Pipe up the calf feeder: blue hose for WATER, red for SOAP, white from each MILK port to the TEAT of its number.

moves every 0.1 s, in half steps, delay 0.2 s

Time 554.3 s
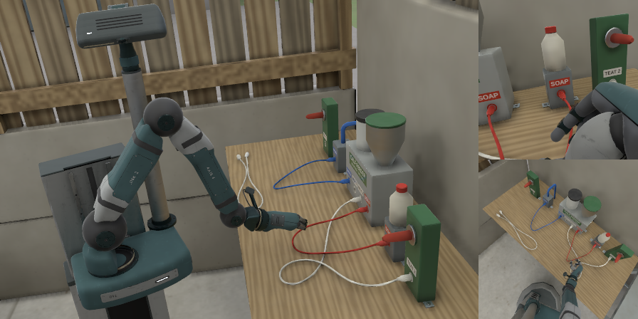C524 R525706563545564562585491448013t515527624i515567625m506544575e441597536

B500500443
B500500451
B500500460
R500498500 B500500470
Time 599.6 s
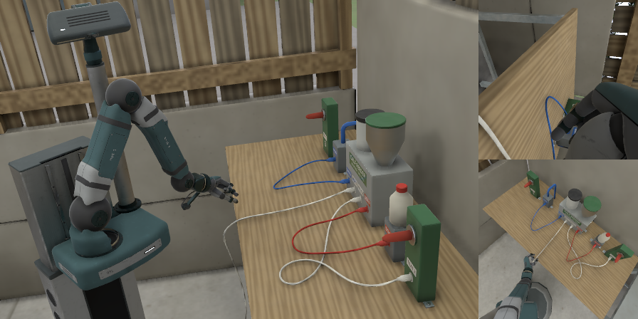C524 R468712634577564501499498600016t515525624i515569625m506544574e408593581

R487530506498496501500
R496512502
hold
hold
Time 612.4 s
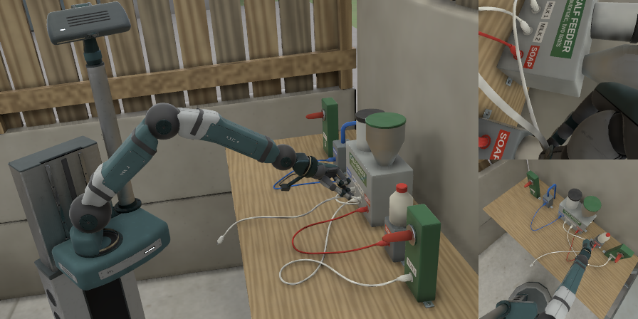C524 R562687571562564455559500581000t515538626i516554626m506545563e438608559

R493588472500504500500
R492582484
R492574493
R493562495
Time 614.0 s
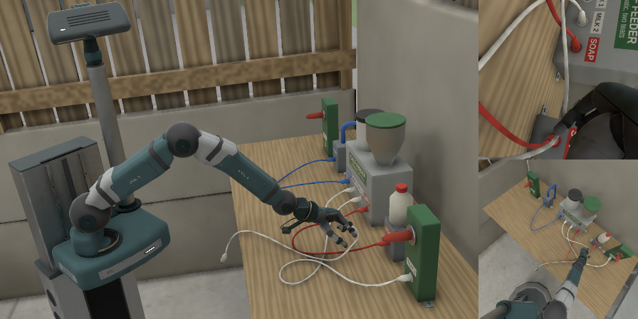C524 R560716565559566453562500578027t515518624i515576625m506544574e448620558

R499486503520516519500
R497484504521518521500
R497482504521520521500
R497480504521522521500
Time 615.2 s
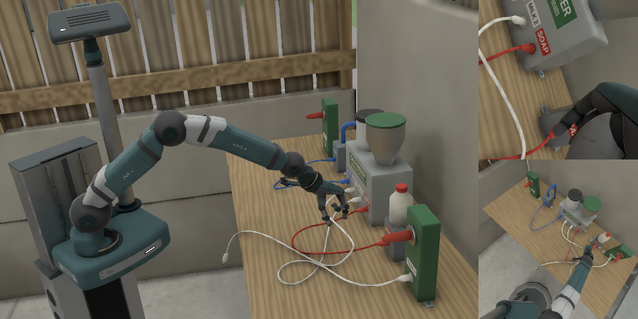C524 R550698569514596475589499546026t515518624i515575625m506544574e440609557

hold
R500500500
hold
hold
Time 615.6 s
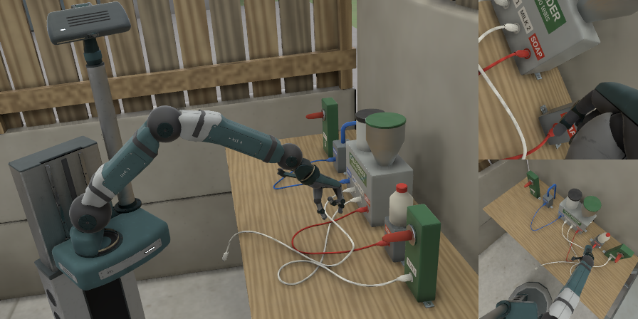C524 R549695570511597476590500543026t515518624i515575625m506544574e438607557

hold
hold
hold
hold
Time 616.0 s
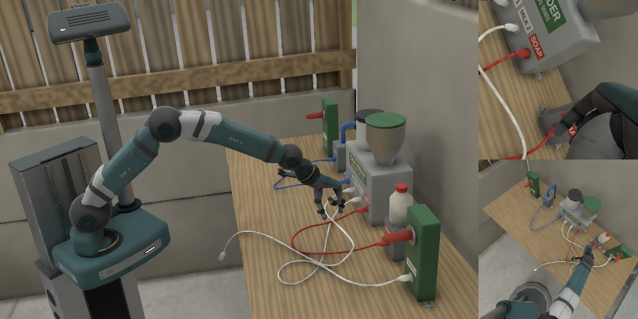C524 R549695570511597476590500543026t515518624i515575625m506544574e438607557

hold
hold
hold
hold
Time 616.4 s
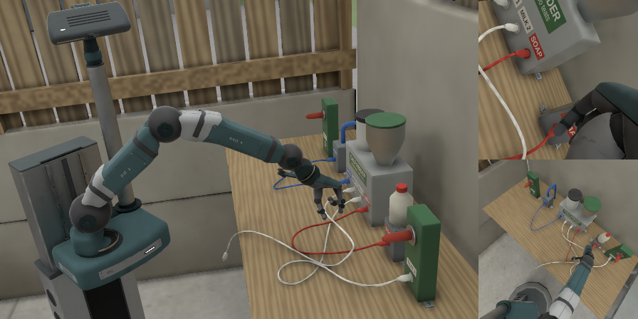C524 R549695570511597476590500543026t515518624i515575625m506544574e438607557

hold
hold
hold
hold
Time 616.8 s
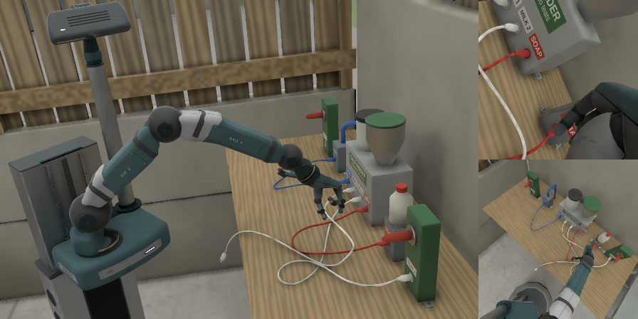C524 R549695570511597476590500543026t515518624i515575625m506544574e438607557

hold
R482502522500496500500t500502500i500498500
R461504548501492502500t501511499i501490499m500500499
R444504568501488502500t500504500i500497500m499500500
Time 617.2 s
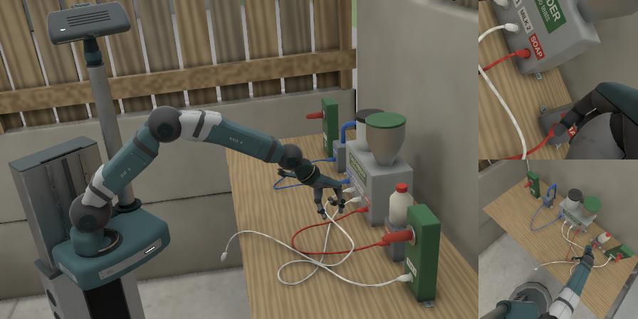C524 R548695571511597477590500544026t515518624i515575625m506544574e438607557

R435506577499486503500t501514497i501487497m500500498
R428510580500484504500t499497501i499503501m500500501
R425510579500484504500
R419508576500484504500
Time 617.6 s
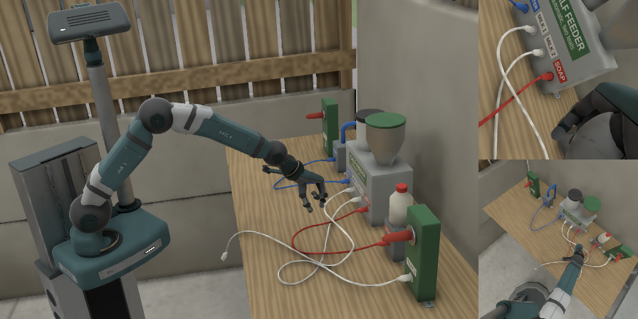C524 R534697587512597478585502553011t516529623i516565624m506544573e431601562

R416508575499482503500t500497500
R414508569499482503500
R411508568500484504500
R407508564498484505500
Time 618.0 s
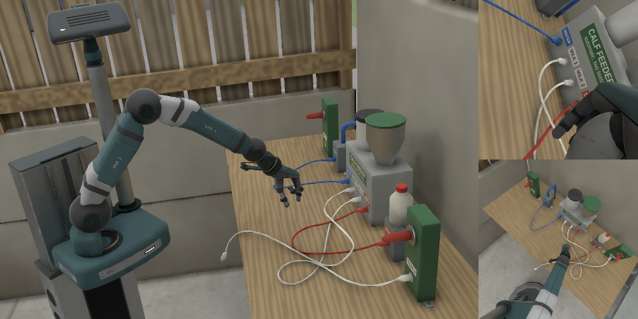C524 R514699604513597479576504565021t515522624i515572626m506544574e422595567

R405510560498482505500
R402510555498482505500
R400510551499482503500
R398510546499482503500
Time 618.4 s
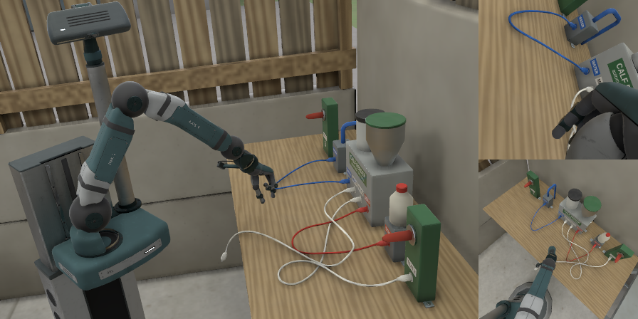C524 R494701616513597479566507574021t515522624i515572626m506544574e413591569

R395510541498482505500
R394510534498480505500
R392510531497480504500
R392514524497480504500
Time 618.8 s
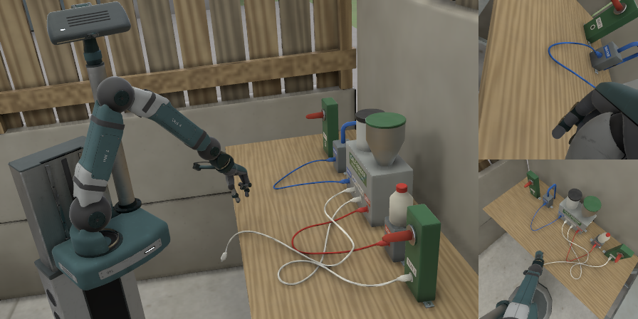C524 R474703622514597480556509582021t515522624i515572626m506544574e403587570

R395524518498482505500
R413550509498486505500
R436576502499490503500
R465594497
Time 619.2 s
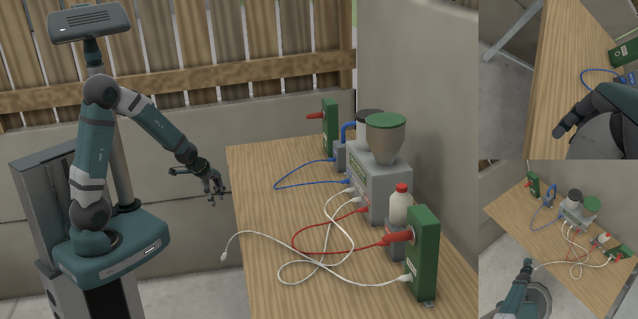C524 R453709625514597480545512589021t515522624i515572626m506544574e397585570

R488600495
R501594493500502500500
R503582492
R504568494500502500500
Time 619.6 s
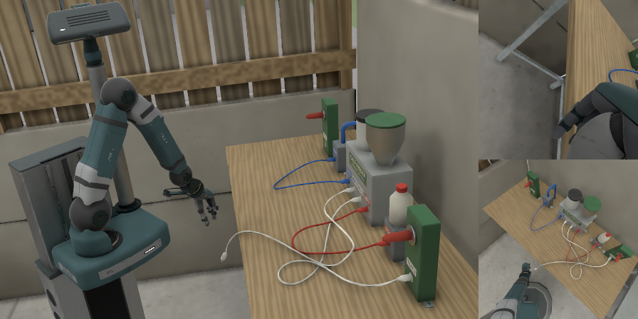C524 R449732624514597480543512589021t515522624i515572626m506544574e409593583

R504554494500502500500
R500530496
R499508498
hold
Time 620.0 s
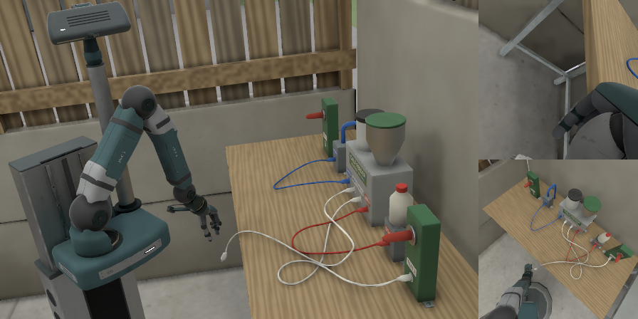C524 R450741623514597480544512589021t515522624i515572626m506544574e416601589

R500500500
R502502499t500501500i500499500
R507516496504504498500
R513530496506506495500
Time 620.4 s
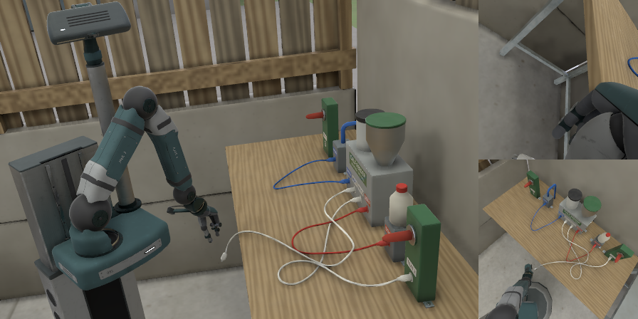C524 R450742623514597480544512589020t515522624i515572626m506544574e416601589

R519542493510508493500
R522546489510510493500
R519544488508508494500
R517538489504506496500
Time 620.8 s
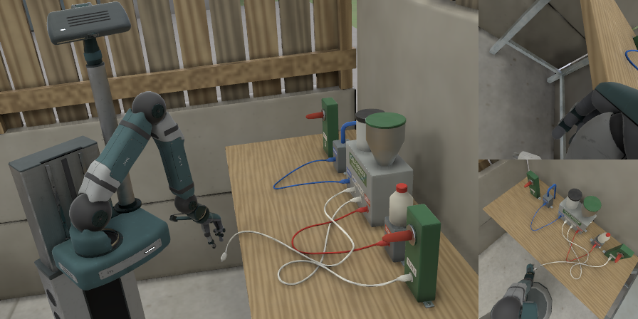C524 R454750622517597485550505587020t515523624i515571626m506544574e424609593

R513530489502504499500
R510524493500504500500
R506512495
hold
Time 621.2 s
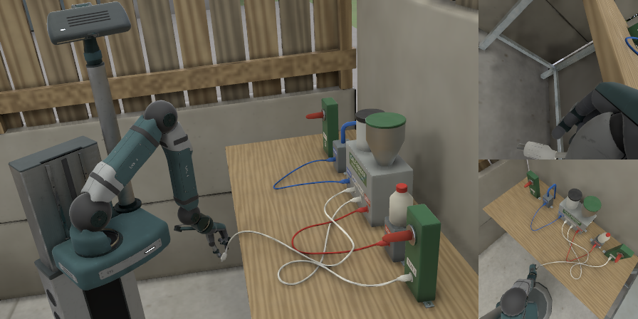C524 R457757620518597486553503585020t515523624i515571626m506544574e429616595

R499500498
hold
hold
R502504499
R504508500501500497500t500504500i500494500
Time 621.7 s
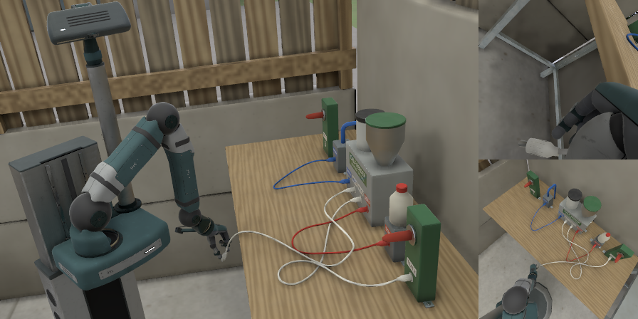C524 R457757620518597486553503585020t515523624i515571626m506544574e429617595

hold
Rt500504500i500493499
Rt500504500i500493499
Rt500504500i500494500
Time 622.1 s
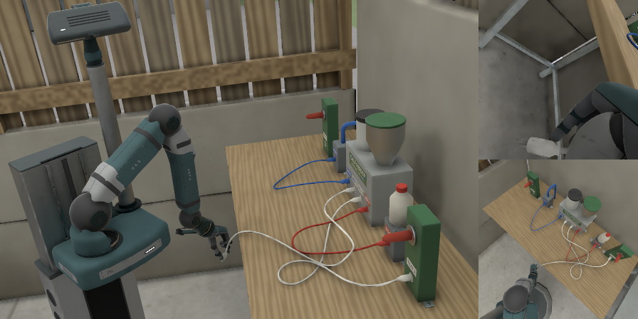C524 R458759620519597486553502585013t515527624i515565625m506544574e430618596

Rt500504500
Rt500504500i501496500
Rt500504500i501494500
Rt500501500i500498500
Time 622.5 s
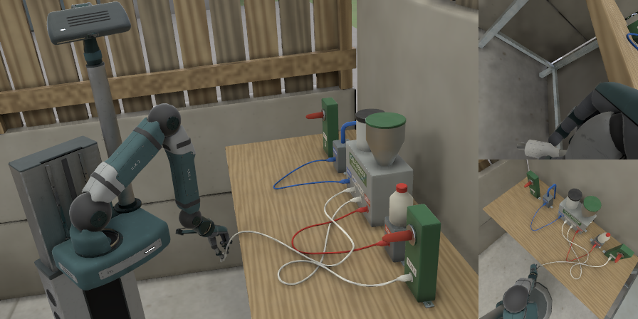C524 R458759620519597486553502585006t515531624i516560626m506544574e430618596

Rt501510497i502489496m500500498
Rt502521492i504479490m500500497
Rt503528488i505474487
Rm500500497
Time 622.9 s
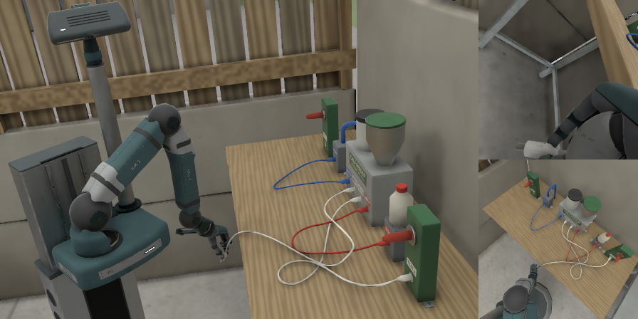C524 R458759620519597486553502585003t515532624i519557625m506544572e430618596

Rt505527489i502474487m500500497
Ri504475488m500500497
Rm500500497
hold
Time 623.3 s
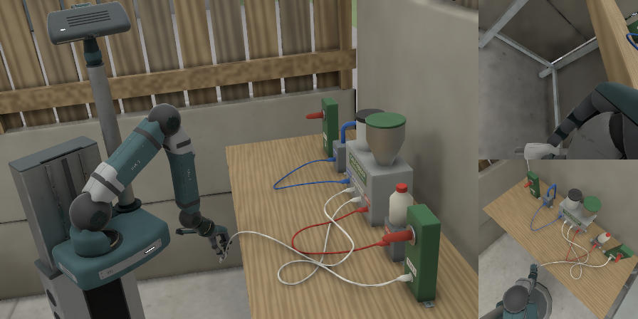C524 R458759620519597486553502585003t513532624i516557625m506544569e430618596

R500498500501502502500t505524491i504478491m500500497
R496488506505506502500t505517495i503486495m500500497
R495474512513510503500t504513496i502489496m500500497
R490464516518516505500m500500497
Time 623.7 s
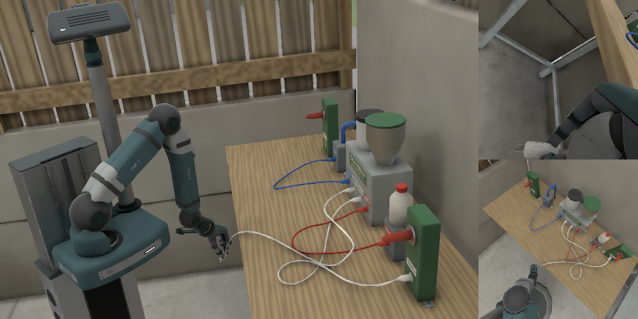C524 R457758620518598488555501584003t515532624i517557625m507544566e430617595

R486458518521520507500t502513496m500501498
R487452520523522506500
R487452520524520508500
R487452520524520508500
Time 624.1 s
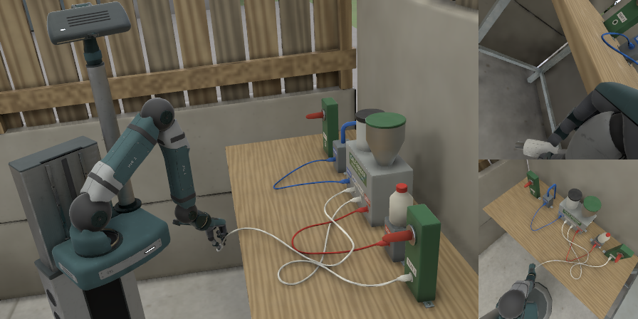C524 R455749624513599500566491574004t516532624i516558625m507545563e425611594

R488452521524520508500
R493454521525520510500
R496454524525520510500
R501456524525520510500
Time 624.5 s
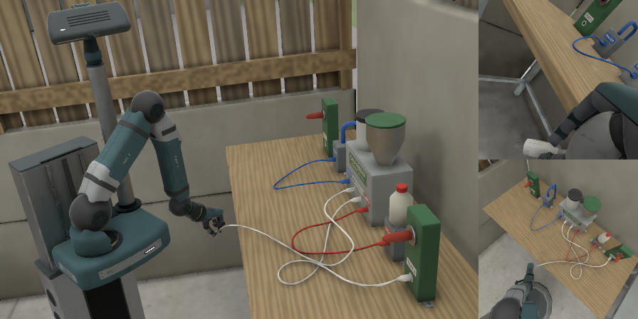C524 R452737630507598519579483559004t516532624i516558625m507545563e419604591

R503456525525520510500
R506454526525518510500
R509454527525518510500
R511456528525518510500
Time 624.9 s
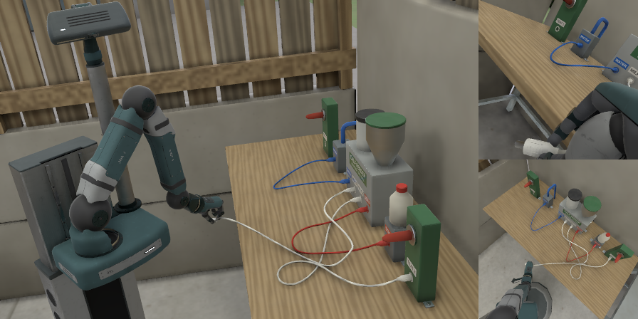C524 R453727637503593537588480543004t516532624i516558625m507545563e415599588

R514458529526518512500
R518460531526518512500
R522464536526518512500
R528468540526516512500
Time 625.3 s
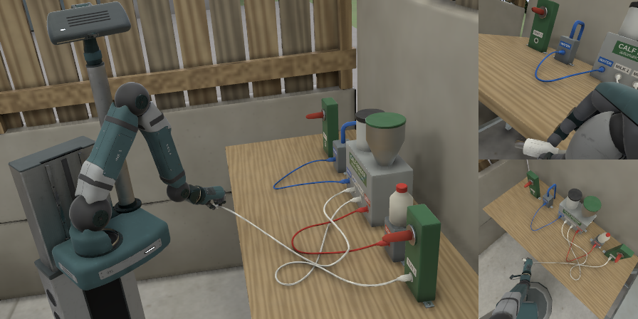C524 R456719643501586551594481529004t516532624i516558625m507545563e411597586

R536474545526516512500
R544480549526516512500t502515495i503485494
R552486555526516512500t502514496i502486495
R552492552523514511500
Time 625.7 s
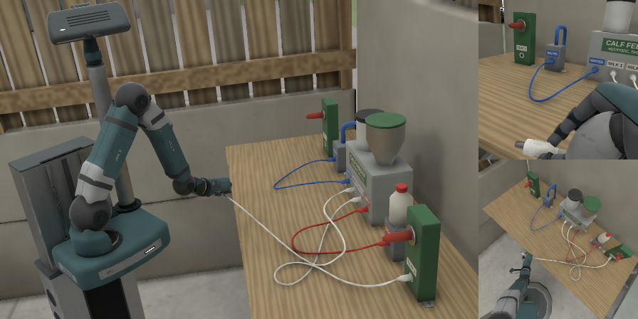C524 R465712655501573569598487513004t516532624i517558625m507545563e413598588

R546494544520512508500t502517495i502484494
R528494524513506505500t502519493i503481492
Rt502517494i503482493
R501498497500500500500t501514495i502485494m500500499
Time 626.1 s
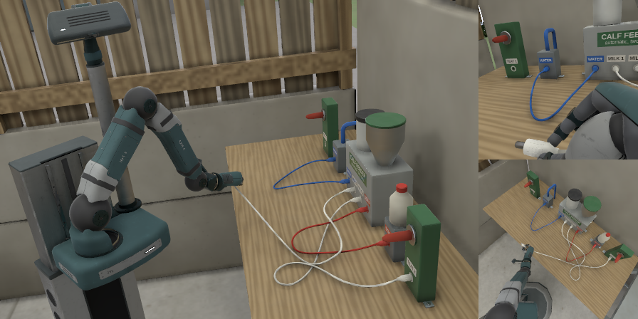C524 R473710663502564577600491505004t516533624i516558625m507545563e416603591

R501500497t501511497i502488496
hold
hold
Rt502512496 B499500499
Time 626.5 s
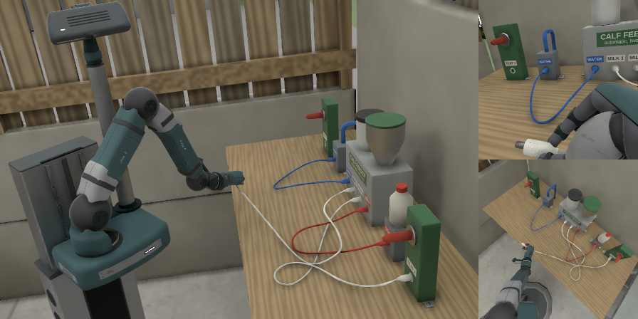C524 R473710663502564577600491505004t516532624i516558625m507545562e416603591

B497500495
B493500488
B488500480
B483500472
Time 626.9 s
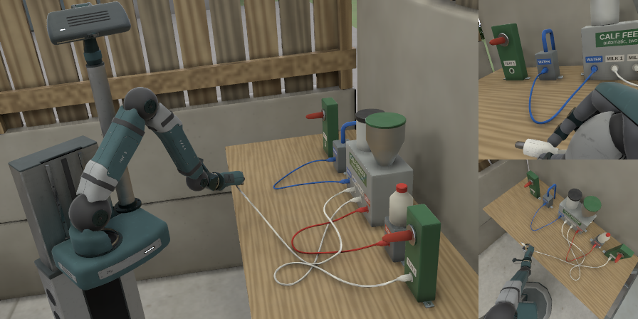C524 R473710662503564577600491503004t516532624i516558626m507545562e416603592

R500500500 B478501464
R501500497 B474501457
B470501452
R500500500500500500500 B466502446
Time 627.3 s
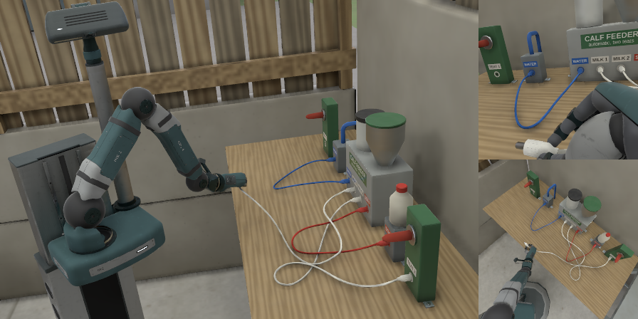C524 R478711656513564576599491491004t516532624i516558626m507545562e413603593

R500500500 B462502439
B459502435
B457503431
B455503425
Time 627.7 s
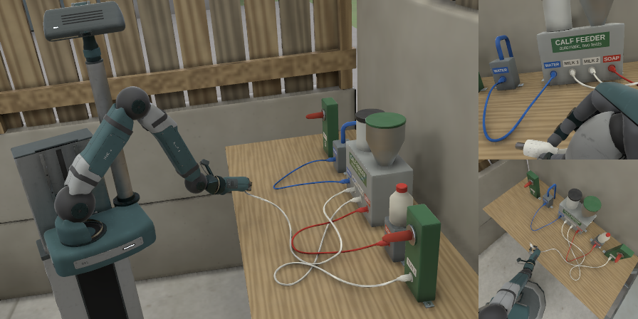C524 R483711649525564573596491475004t516532624i516558626m507545562e408603597

R501500497 B453504424
B450504421
B449504420
B449504419
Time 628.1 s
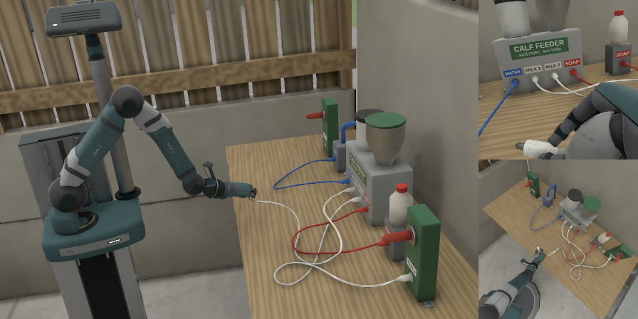C524 R488711633543564563586491450004t516532624i516558626m507545562e403603602

Rt500512497 B449504418
B449504418
B449504418
Rt501513496i502487495 B450504421
